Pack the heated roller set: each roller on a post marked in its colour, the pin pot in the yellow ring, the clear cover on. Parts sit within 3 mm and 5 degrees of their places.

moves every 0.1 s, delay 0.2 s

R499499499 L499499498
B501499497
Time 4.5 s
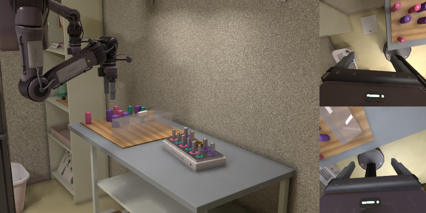C514 R445589641500600500533500406110e386567581 L382582775500600500533500406110e322475752

B503497489
R500500498 B505493477
B507490466
L502498497 B509487456
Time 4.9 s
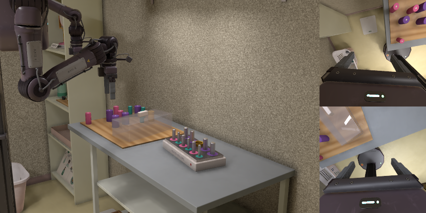C514 R446589637500600500530500405110e386567579 L388582774500600499530499405110e328475752

B511484447
B513481439
B514480433
B515478428
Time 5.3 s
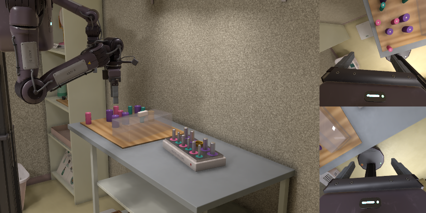C514 R454589617500600500515500401110e384567569 L418582761500600499515499401110e354475749

B516477424
B516477422
R499500498 B515477423
B515477425
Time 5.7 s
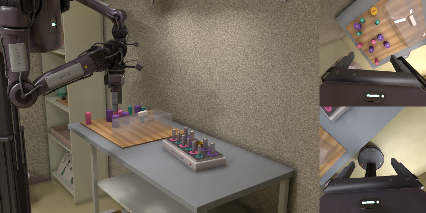C514 R459589586500600500492500400110e380567556 L457582735500600500492500400110e392475738

B515478428
B514480433
B512482440
B511485448
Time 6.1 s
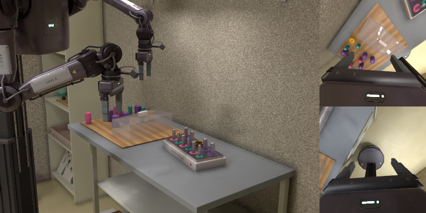C514 R457589556500600500470500405110e373567544 L487582702500600500470500405110e425475719

B509487457
B507490466
B505494477
B503497489
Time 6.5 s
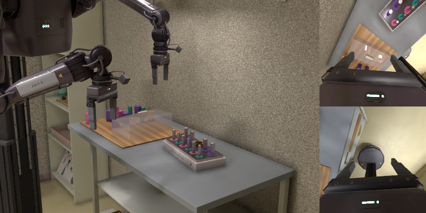C514 R452589538500600500457500410110e367567538 L502582678500600500457500410110e443475704

hold
hold
hold
hold
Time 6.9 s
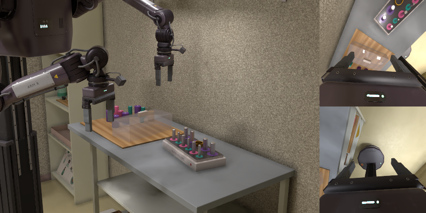C514 R451589536500600500455500411110e367567537 L504582675500600500455500411110e445475702

hold
hold
R499501500
R498503500e502503500 L498499501e500503500
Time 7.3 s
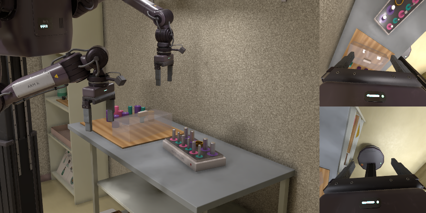C514 R451589536500600500455500411110e367567537 L504582675500600500455500411110e445475702

R498505500e502506500 Le499504500
R498506500e502508500 L498498500e498506500
R499508500e502510500 Le498507500
R499511499e502512500 Le498508500
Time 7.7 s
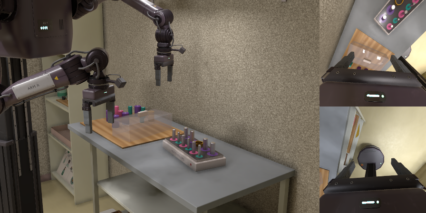C514 R451591536500600500455500411110e367569537 L504582675500600500455500411110e444476702

R499513499e502514499 Le497509500
R498514499e502515499 Le497510500
R498516500e502517500 Le496512500
R498517500e502518500 Le496513500
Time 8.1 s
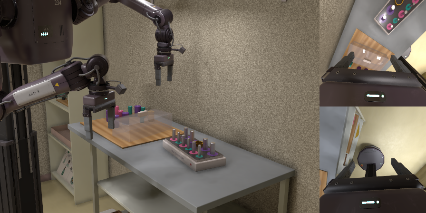C514 R451597536500600500455500411110e367575537 L504582675500600500455500411110e443479702

R499518500e502519500 Le496514500
R499519499e502520500 Le496514499
R499521499e502521500 Le496515499
R499521499e501521500 Le496516499
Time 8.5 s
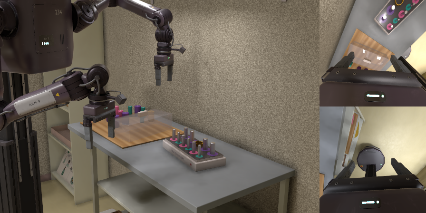C514 R451606536500600500455500411110e367584537 L504582675500600500455500411110e440484702

R498521500e501520500 Le497516499
R498521500e501520500 Le497515499
R499522500e501520499 Le497516499
R499522499e501520499 Le498516499
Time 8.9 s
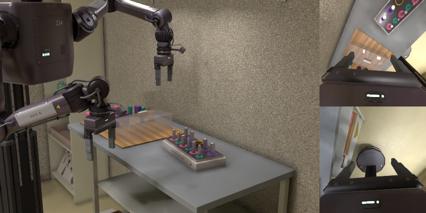C514 R451615536500600500455500411110e366593537 L504582675500600500455500411110e438491701

R499521499e501520500 Le498516499
R499520500e501520500 Le499516498
R499519500e501520500 Le499515498
R498518500e502520500 Le499515498
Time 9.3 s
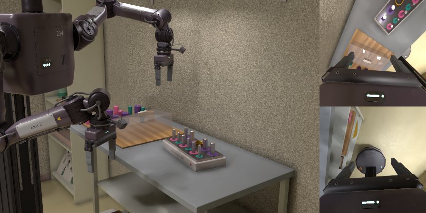C514 R451625536500600500455500411110e366602537 L504582675500600500455500411110e436497701

R498517499e502520500 Le500516498
R499515500e503520500 Le500514497
R499513500e504518500 Le500510496
R499512500e502514500 Le500505495
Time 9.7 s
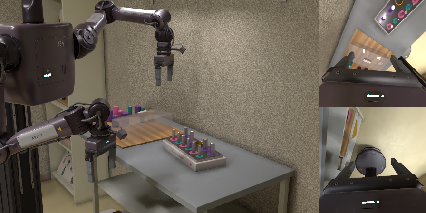C514 R451633536500600500455500411110e366610537 L504582675500600500455500411110e435503700

R499511499e502511500 L498500499e500503496
R499509499e501509500 Le500503497
R499506499e501507500
R499504500e501505500
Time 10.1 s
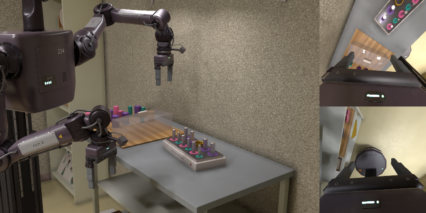C514 R451638536500600500455500411110e367616537 L504582675500600500455500411110e434505698

hold
R499501500
hold
hold
R498500499
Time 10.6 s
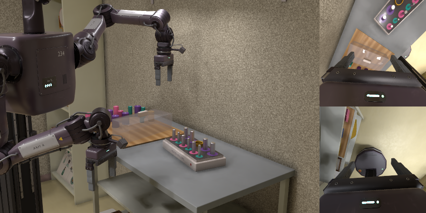C514 R451639536500600500455500411110e367617537 L504582675500600500455500411110e434506698

hold
L497501502500500500460e498495498
L493505507500500500460e492490496
L485511515501500500460e484485494
L477518524e476486496
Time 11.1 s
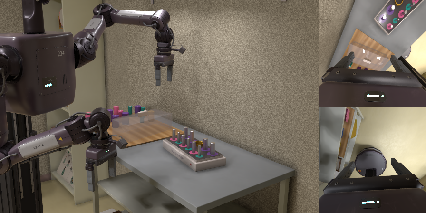C514 R451639536500600500455500411110e367617537 L503583676500600500455500411110e432504697

L471522530500500499460e472493500
L467525533500500499460e471501504
L465526532500500500472e472506506
L464526530
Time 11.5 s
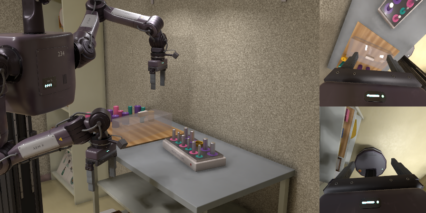C514 R451639536500600500455500411110e367617537 L493591687500600500455500411072e420500697

L463526528
L461526526
L459526525
L459526523
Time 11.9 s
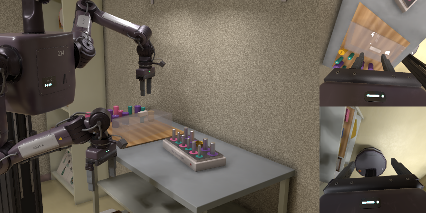C514 R451639536500600500455500411110e367617537 L478603700500600500455500411051e408501697

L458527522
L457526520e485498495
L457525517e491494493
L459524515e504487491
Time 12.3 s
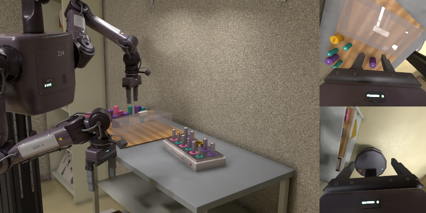C514 R451639536500600500455500411110e367617537 L460616710500600500455500411051e399501695

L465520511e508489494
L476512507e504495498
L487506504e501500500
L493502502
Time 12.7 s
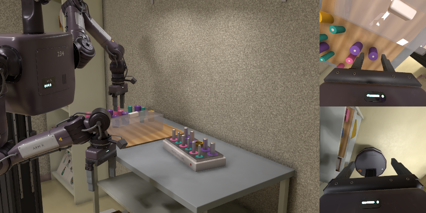C514 R451639536500600500455500411110e367617537 L444626716500600500455500411051e401497693

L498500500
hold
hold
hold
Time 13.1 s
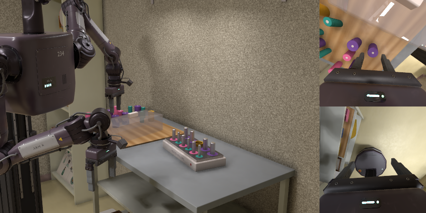C514 R451639536500600500455500411110e367617537 L441627717500600500455500411051e400497693

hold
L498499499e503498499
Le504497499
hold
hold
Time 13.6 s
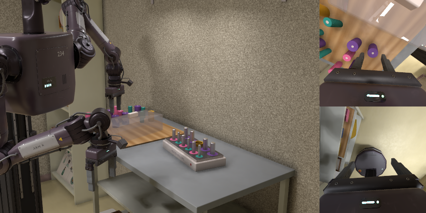C514 R451639536500600500455500411110e367617537 L441627717500600500455500411051e401497692

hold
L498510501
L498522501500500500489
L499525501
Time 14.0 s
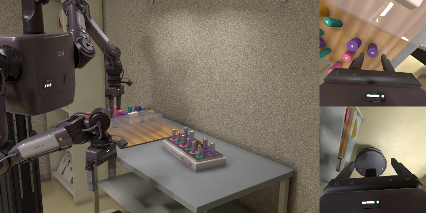C514 R451639536500600500455500411110e367617537 L441628717500600500455500411051e402498693

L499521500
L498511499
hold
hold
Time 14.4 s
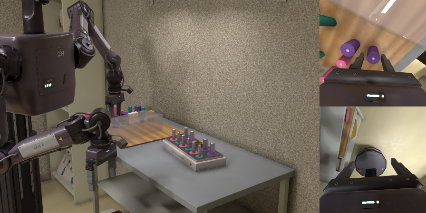C514 R451639536500600500455500411110e367617537 L441637717500600500455500411041e405503698

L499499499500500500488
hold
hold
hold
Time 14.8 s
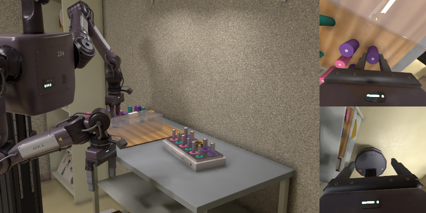C514 R451639536500600500455500411110e367617537 L441637717499600500455500411037e405503698

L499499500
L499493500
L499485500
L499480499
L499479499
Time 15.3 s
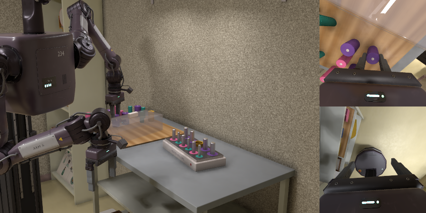C514 R451639536500600500455500411110e367617537 L441634717499600500455500411037e404501696

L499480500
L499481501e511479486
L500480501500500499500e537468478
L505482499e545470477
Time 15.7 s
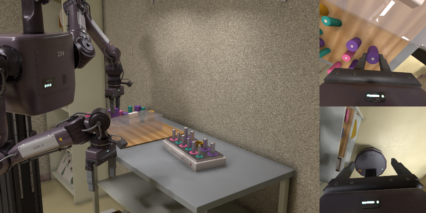C514 R451639536500600500455500411110e367617537 L441626717500600500455500411037e404494691

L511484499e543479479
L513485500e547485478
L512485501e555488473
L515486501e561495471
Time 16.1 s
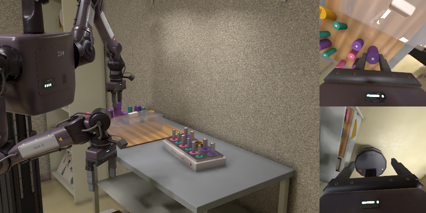C514 R451639536500600500455500411110e367617537 L445619717500600500455500411037e425483681

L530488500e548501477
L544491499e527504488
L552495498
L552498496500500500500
